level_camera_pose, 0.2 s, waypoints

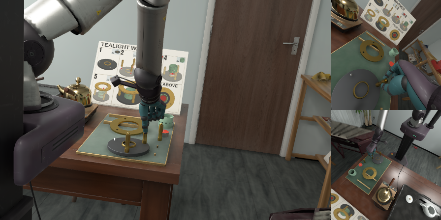R -18 413 1166, 1 100 6, 18 -6 98, 1, tips 13 35 125, 16 59 125, 6 45 69, -10 41 62, -21 40 56. Camera 1271, 3 28 96, 99 -11 0
R496603542501600506518494598001t500500500i500500500m500500500r500500500l500500500

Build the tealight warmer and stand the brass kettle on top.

R496603541501600506518494598002t504498500i499502500m500500499
